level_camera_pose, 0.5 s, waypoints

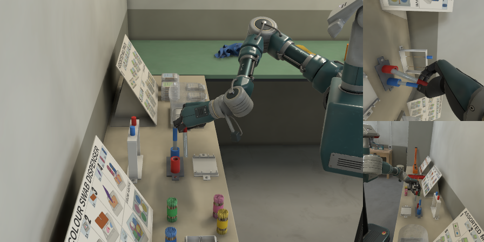R 20 685 1267, -31 68 66, -93 -9 -35, 10, tips 16 35 124, 24 60 125, 7 59 125, -10 42 56, -22 42 51. Base. Camera 854, 1 46 89, 100 -1 0
R505671567469568566407491465010t500500500i500500500m500500500r500500500l500500500 B500500500

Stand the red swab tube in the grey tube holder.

R498671562459537583410499457000t501512496i499494498m499495498
